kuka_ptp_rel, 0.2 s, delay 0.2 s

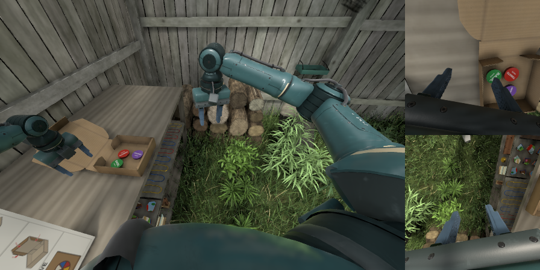R joints 79 44 -68 97 84 -106 59, 481 -224 1082, 0 -1 -100, 16 99 -1, 50. L joints 81 37 -93 62 89 -72 -111, 599 275 940, 9 -7 -99, 69 -72 11, 78. Torso joints 474. Base. Camera 105 -33 1406, 67 -29 -69, -39 -92 0

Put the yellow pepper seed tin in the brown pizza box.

L: PTP_REL {A1 -3.25, A2 8.13, A3 2.47, A4 1.21, A5 4.22, A6 -1.08, A7 -1.56}
